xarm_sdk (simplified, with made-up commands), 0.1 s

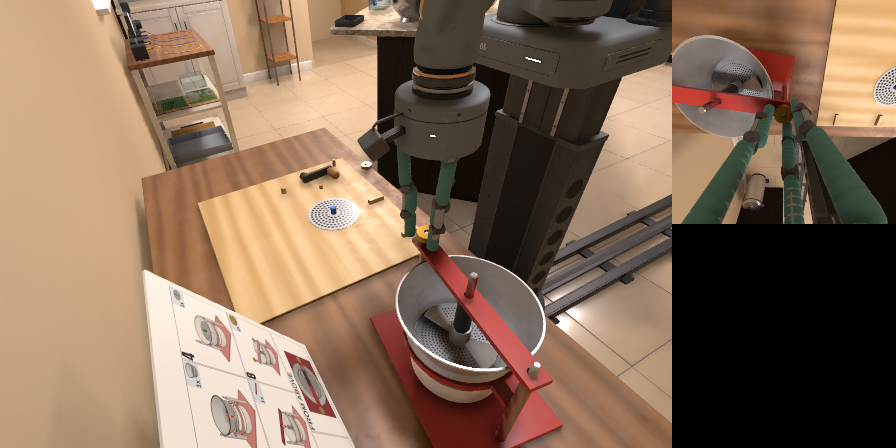R 516 279 189, 0 1 -100, 68 -73 0, 31. Camera 785 587 533, -30 -71 -63, -89 44 -7
arm.set_servo_cartesian([516.3, 278.8, 189.2, -179.8, -0.6, 43.2])
arm.set_gripper_position(209)

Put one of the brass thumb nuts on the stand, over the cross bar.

arm.set_servo_cartesian([517.5, 278.5, 188.4, -179.8, -0.6, 66.0])
arm.set_gripper_position(284)
